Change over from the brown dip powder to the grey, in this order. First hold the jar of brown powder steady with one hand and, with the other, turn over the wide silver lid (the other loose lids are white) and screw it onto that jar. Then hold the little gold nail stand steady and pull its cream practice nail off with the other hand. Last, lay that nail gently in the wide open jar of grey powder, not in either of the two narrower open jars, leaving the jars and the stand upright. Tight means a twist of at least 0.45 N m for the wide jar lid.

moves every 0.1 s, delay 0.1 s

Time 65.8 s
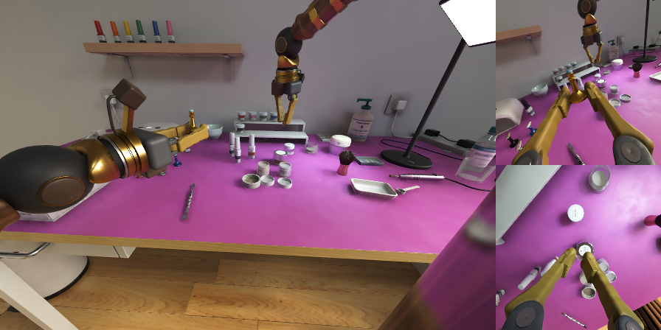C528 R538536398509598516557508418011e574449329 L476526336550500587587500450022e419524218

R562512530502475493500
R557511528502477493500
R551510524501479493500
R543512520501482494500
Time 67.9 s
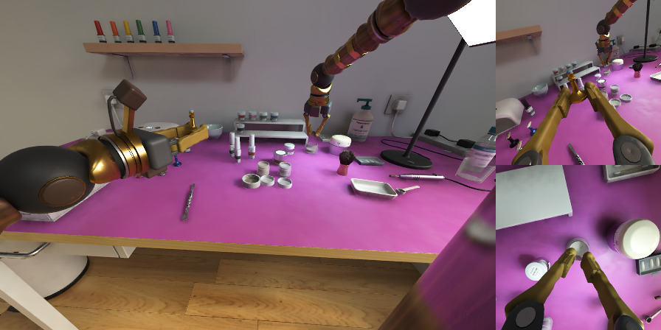C528 R569552416513597522587500450011e578467333 L476526337550500587587500450022e419524218

R506518496
R504518496
R502514496 L504499497
R502509495
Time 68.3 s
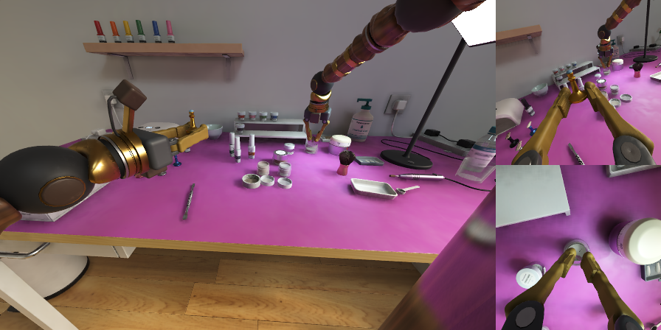C528 R571558416513597522586500450011e577471333 L476526337550500587587500450022e419524218

hold
hold
hold
hold
R501496495500500499510
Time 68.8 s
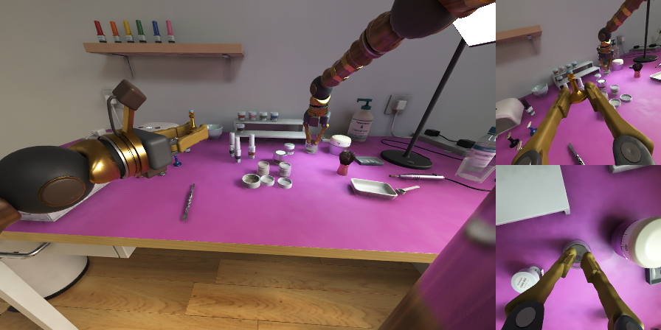C528 R570561416513597522587500450011e576473334 L476526337550500587587500450022e419524218

R501496495500500499507
hold
R502497495501500500500
R502495495
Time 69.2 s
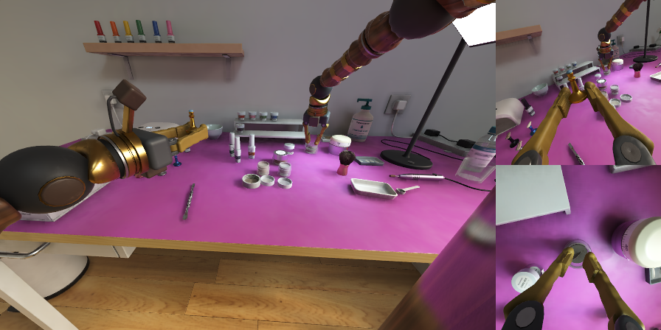C528 R570561416513597522587499450018e575473334 L476526337550500587587500450022e419524218

R503491495
R502484495
R502476495
R499466493500501500518e494492501
